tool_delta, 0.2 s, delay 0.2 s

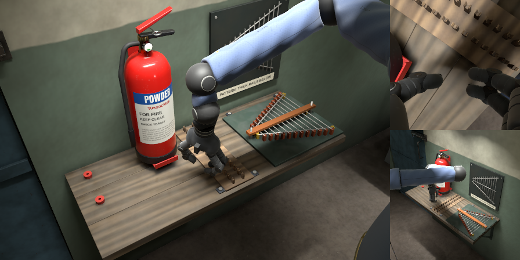R 3 863 870, -6 98 18, 87 14 -46, 38, tips 0 -31 158, 15 30 160, -15 30 160. Base. Camera 925, -1 63 77, 100 2 0

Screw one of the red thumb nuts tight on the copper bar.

R413443507499496487500t500499500i500500500m500500500 B500500500
